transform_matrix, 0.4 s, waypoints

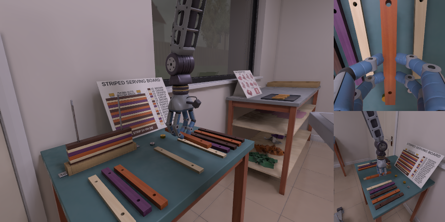R 628 -202 908, 0 0 -100, 38 92 0, 16, tips 18 -15 146, 18 17 146, -18 16 145, -18 -15 145. Base. Camera 385 331 1132, 48 -85 -23, -87 -49 -4
matrix: -0.925 0.381 -0.004 0.628 0.381 0.925 -0.002 -0.202 0.003 -0.003 -1.000 0.908; gripper: 0.016; thumb: 0.018 -0.015 0.146; index: 0.018 0.017 0.146; middle: -0.018 0.016 0.145; ring: -0.018 -0.015 0.145
base: 0.000 0.000 0.000

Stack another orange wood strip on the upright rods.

matrix: -0.655 0.755 -0.006 0.685 0.755 0.655 0.005 -0.159 0.008 -0.001 -1.000 0.988; gripper: 0.001; thumb: 0.018 0.007 0.135; index: 0.018 -0.015 0.129; middle: -0.018 -0.014 0.130; ring: -0.018 0.013 0.130
